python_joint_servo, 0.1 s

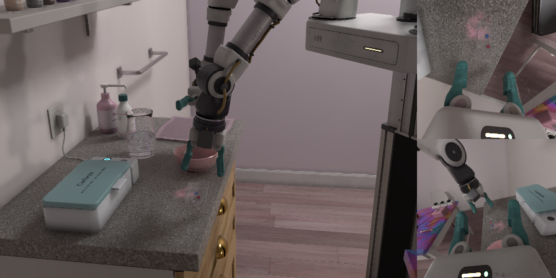R joints 14 76 -3 96 -70 -89 8, 509 -124 181, 57 82 -2, 82 -57 2, 72. L joints -23 75 -12 67 22 31 59, 569 31 90, 15 -6 -99, -82 54 -16, 64. Torso joints 879. Camera 956 889 510, -40 -85 -35, -90 43 -3
right.servo_j([0.247, 1.326, -0.051, 1.669, -1.218, -1.547, 0.136])
right.gripper.move(0.072)
left.servo_j([-0.405, 1.301, -0.207, 1.163, 0.392, 0.546, 1.034])
left.gripper.move(0.064)
torso.move(0.879)

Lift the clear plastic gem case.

right.servo_j([0.244, 1.348, -0.056, 1.650, -1.263, -1.579, 0.152])
left.servo_j([-0.427, 1.356, -0.227, 1.097, 0.407, 0.553, 1.108])
